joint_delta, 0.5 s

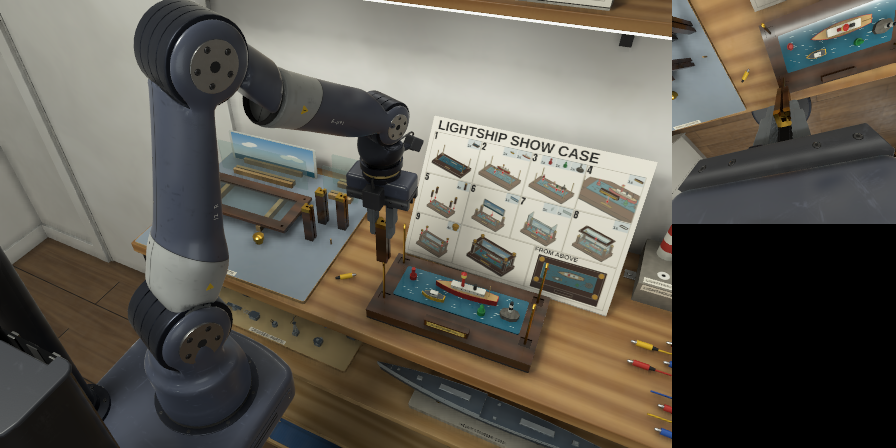R joints 22 22 99 0 59 -23, 416 -145 208, 0 -1 -100, 1 -100 1, 20. Torso joints 575. Base. Camera -265 -458 877, 65 39 -66, 47 -88 -6

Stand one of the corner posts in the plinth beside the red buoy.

R499545528500428502480 B500500500
